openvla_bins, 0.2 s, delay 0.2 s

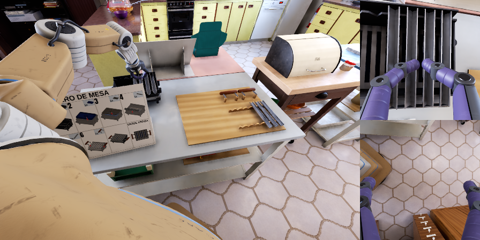R 441 192 66, 15 29 95, 97 -22 -8, 126, tips 0 -74 146, 0 74 147. L -224 -248 799, -1 17 99, 94 -32 7, 2, tips 0 11 145, 0 -8 145. Base. Head 34 49. Camera 610, 0 -66 -75

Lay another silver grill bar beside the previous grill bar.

128 128 128 128 128 128 255 128 128 128 128 128 128 162 141 120 127 127 122 13 128 128 128 128 128 128 128 128 128 128 128
